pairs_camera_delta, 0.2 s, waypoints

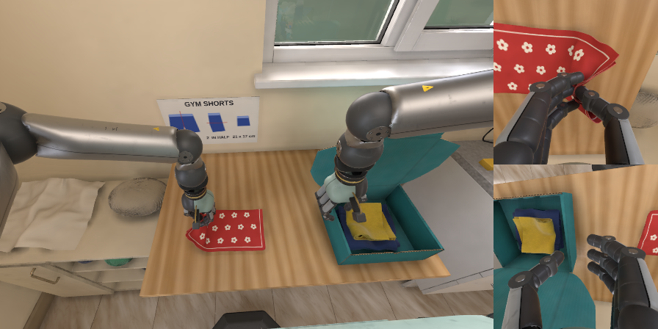R 251 119 556, 17 64 75, -98 16 9, 33, tips 0 -26 145, 23 25 147, 0 25 147, -23 25 147. L -147 174 670, -4 67 74, -100 1 -7, 0, tips 0 8 144, 23 2 145, 0 -9 148, -23 0 144. Base. Camera 720, 0 -66 -75

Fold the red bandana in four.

R: position x=+0 y=+0 z=+0 grip=-1 thumb thumb_x=+0 thumb_y=+2 thumb_z=+0 index index_x=+0 index_y=+0 index_z=+0 middle middle_x=+0 middle_y=+0 middle_z=+0 ring ring_x=+0 ring_y=+0 ring_z=+0 | L: position x=+65 y=-15 z=-11 rotation rx=-0.6 ry=-1.9 rz=+1.7 thumb thumb_x=+0 thumb_y=-8 thumb_z=-4 index index_x=+0 index_y=+0 index_z=+0 middle middle_x=+0 middle_y=+8 middle_z=-3 ring ring_x=+0 ring_y=+0 ring_z=+0 | base forward=+0 left=+0 turn_left=+0.0
